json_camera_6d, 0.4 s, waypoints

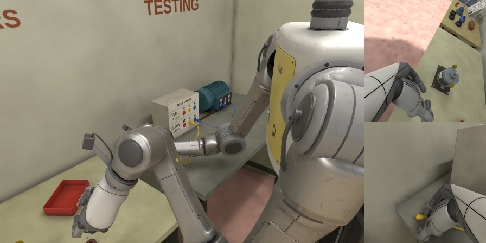R -242 128 1211, -55 67 50, 25 -44 86, 0, tips 18 39 122, 19 62 123, 7 47 75, -11 44 66. L -230 200 570, -61 29 74, 14 -88 46, 9, tips 17 -33 122, 18 -69 123, 7 -47 80, -11 -44 71. Base. Camera 649, -4 -89 -45
{"right": {"position": [-0.242, 0.128, 1.211], "rotation": [-0.797, -0.600, -0.077, 0.246, -0.439, 0.864], "gripper": 0.000, "thumb": [0.018, 0.039, 0.122], "index": [0.019, 0.062, 0.123], "middle": [0.007, 0.047, 0.075], "ring": [-0.011, 0.044, 0.066]}, "left": {"position": [-0.230, 0.200, 0.570], "rotation": [-0.784, -0.378, -0.493, 0.136, -0.879, 0.458], "gripper": 0.009, "thumb": [0.017, -0.033, 0.122], "index": [0.018, -0.069, 0.123], "middle": [0.007, -0.047, 0.080], "ring": [-0.011, -0.044, 0.071]}, "base": [0.000, 0.000, 0.000]}

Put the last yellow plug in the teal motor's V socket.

{"right": {"position": [-0.242, 0.124, 1.209], "rotation": [-0.797, -0.600, -0.077, 0.246, -0.439, 0.864], "gripper": 0.000, "thumb": [0.018, 0.044, 0.119], "index": [0.020, 0.057, 0.121], "middle": [0.007, 0.047, 0.070], "ring": [-0.011, 0.045, 0.061]}, "left": {"position": [-0.230, 0.200, 0.570], "rotation": [-0.784, -0.377, -0.493, 0.135, -0.879, 0.458], "gripper": 0.010, "thumb": [0.017, -0.033, 0.122], "index": [0.018, -0.069, 0.123], "middle": [0.007, -0.048, 0.079], "ring": [-0.011, -0.044, 0.071]}, "base": [0.000, 0.000, 0.000]}
